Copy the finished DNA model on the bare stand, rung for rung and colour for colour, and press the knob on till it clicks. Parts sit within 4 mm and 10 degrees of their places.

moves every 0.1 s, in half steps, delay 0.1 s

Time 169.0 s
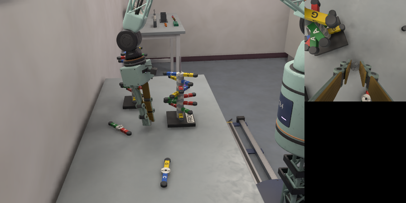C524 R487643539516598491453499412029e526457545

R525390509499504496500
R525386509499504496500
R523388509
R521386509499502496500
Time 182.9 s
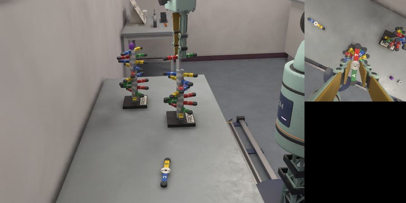C524 R523579554500600500470500596031e596402546

R500528500
R500546500
R500552500
R500546500
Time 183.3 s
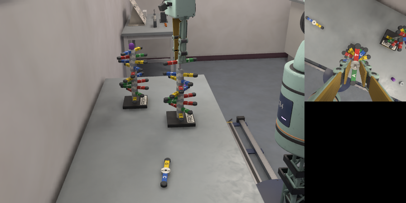C524 R523585554501600500470500596031e592404546

R500532500
R500520500
R500508500
hold
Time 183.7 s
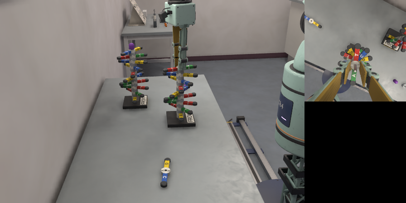C524 R523591554500600500470500596031e585407547

hold
R500500500
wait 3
R500500500500500500519
hold
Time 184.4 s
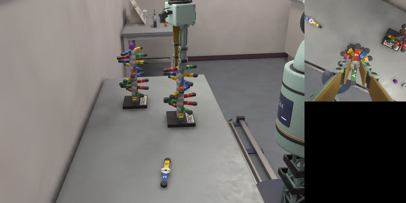C524 R523591554500600500470500596031e586407547

hold
hold
R502498502
R517480506498498502500
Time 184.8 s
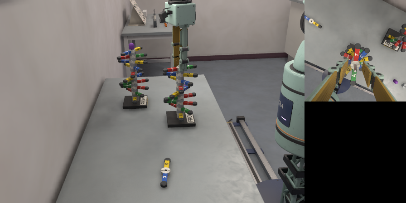C524 R523591554500600500470500596050e586407547

R534462512498496502500
R543456522499492504500
R539466535499490506500
R534482558497490508500
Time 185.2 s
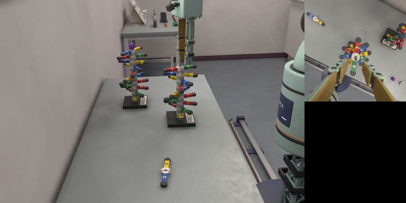C524 R529585557497600499466500594050e595403548

R532496576495490511500
R521516594495492511500
R516526603497494508500
R508536606499496508500
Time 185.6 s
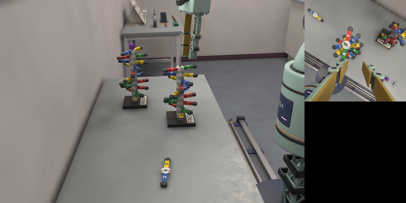C524 R535585574489599494460501592050e603401556

R502542605499498508500
R500546603499498508500
R500548603501500506500
R500550603501500506500
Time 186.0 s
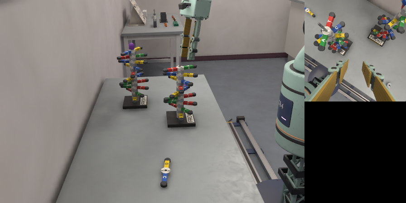C524 R535593595483598490458502591050e598405572

R499552601501500508500
R501554601501500508500
R501554599503500508500
R499558599501500506500
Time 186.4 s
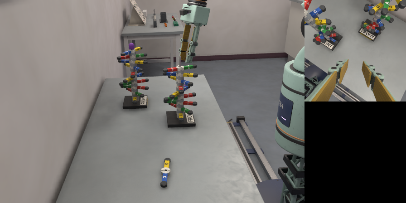C524 R535603616478597488457502590050e592413591

R501560597501500506500
R500560595501500508500
R500560595501500508500
R500562593501500508500
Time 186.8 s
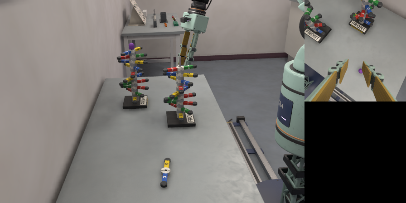C524 R536615635474595486456501590050e589424611

R502566593501500506500
R504568590501498506500
R505570586501496508500
R506570572501496508500
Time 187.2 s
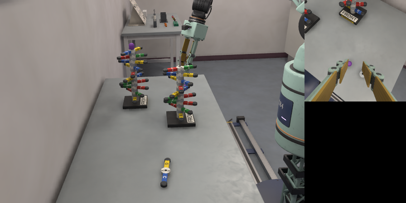C524 R536629654470594483455501589050e588438631

R505562556501496506500
R503544534
R502526516502500502500
R501510504
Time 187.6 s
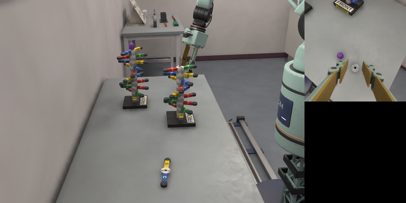C524 R538640664468593481452501588050e588451645

hold
hold
hold
R498522500
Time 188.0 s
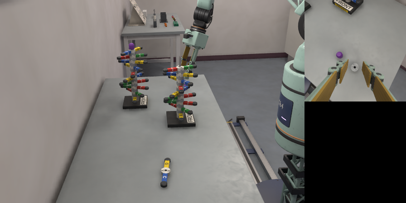C524 R538641664467593482452500588050e587452646

R498542500
R498550500
R500534500
R500518500
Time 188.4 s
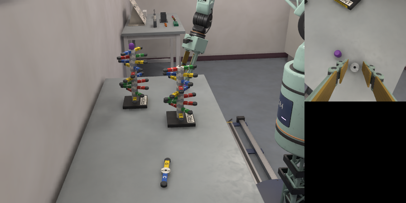C524 R537649664467593482452500588050e585457649

hold
hold
hold
R500500500500500500470
hold
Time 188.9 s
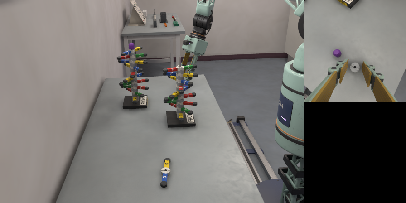C524 R537650664467593482452500588050e584459650

hold
hold
hold
hold
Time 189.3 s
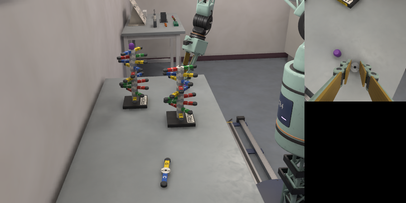C524 R537650664467593482452500588029e584459650

hold
hold
R499484494
R498464484
R495438460500496500500
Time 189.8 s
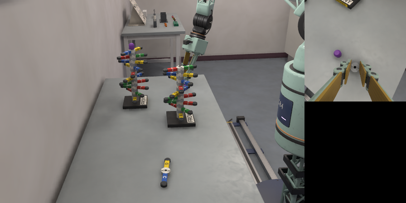C524 R537648664467593482452500588029e584458650

R492426439500494500500
R490422423500492498500
R489424417498488498500
R488428413496484499500
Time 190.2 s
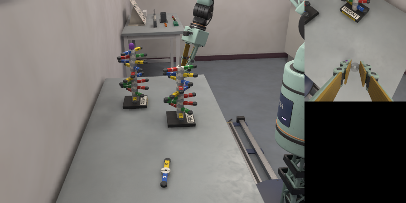C524 R536633651468593483449498586029e586444637

R488428413496482501500
R488428413496478501500
R488426413496474499500
R489426415496470499500
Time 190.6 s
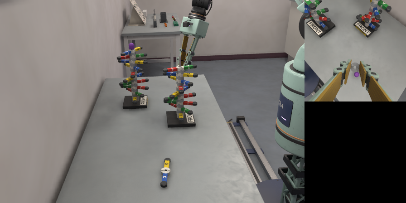C524 R533618634470593479438498579029e587431621

R489426415496468499500
R488428413494466501500
R488430411494464501500
R488432411496462499500
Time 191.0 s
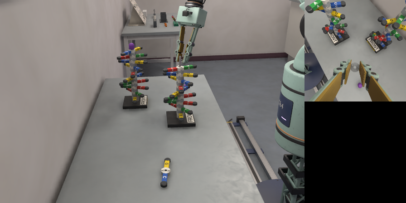C524 R531603616476593473423499563029e590420604

R488434409496462499500
R487438405496464499500
R487442403496466501500
R487446401496468501500
